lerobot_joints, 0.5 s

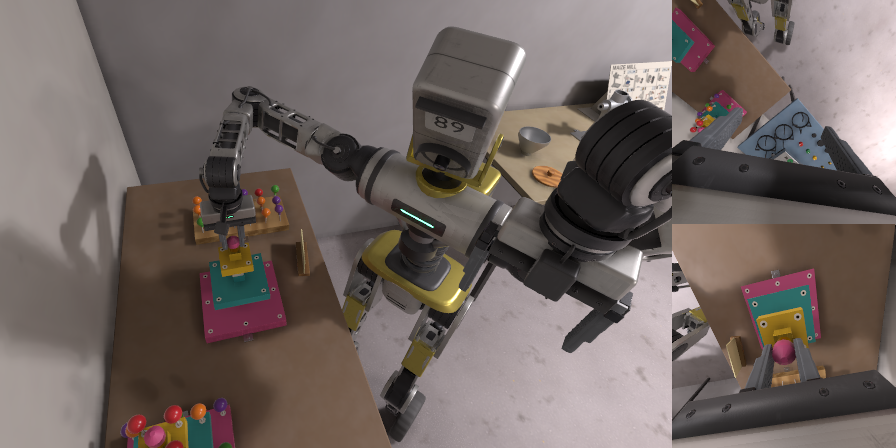R joints 47 93 -41 131 95 -93 164, 294 -353 257, 0 1 -100, 82 -58 0, 28. L joints 166 30 -130 78 148 -112 37, 345 209 606, 0 0 -100, 0 100 0, 110. Torso joints 463. Base. Camera 676 163 962, -60 -37 -71, -60 80 9
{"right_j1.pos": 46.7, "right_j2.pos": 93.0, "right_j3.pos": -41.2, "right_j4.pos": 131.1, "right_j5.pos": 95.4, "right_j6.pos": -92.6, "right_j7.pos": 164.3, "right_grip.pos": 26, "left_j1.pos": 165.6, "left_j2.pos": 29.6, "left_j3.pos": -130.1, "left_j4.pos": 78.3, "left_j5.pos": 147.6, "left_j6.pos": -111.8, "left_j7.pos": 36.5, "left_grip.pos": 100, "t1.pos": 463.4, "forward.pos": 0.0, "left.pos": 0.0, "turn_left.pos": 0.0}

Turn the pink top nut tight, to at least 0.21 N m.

{"right_j1.pos": 46.8, "right_j2.pos": 92.4, "right_j3.pos": -41.0, "right_j4.pos": 130.9, "right_j5.pos": 95.1, "right_j6.pos": -93.5, "right_j7.pos": 164.5, "right_grip.pos": 36, "left_j1.pos": 165.6, "left_j2.pos": 29.6, "left_j3.pos": -130.1, "left_j4.pos": 78.4, "left_j5.pos": 147.6, "left_j6.pos": -111.8, "left_j7.pos": 36.5, "left_grip.pos": 100, "t1.pos": 463.5, "forward.pos": 0.0, "left.pos": 0.0, "turn_left.pos": 0.0}
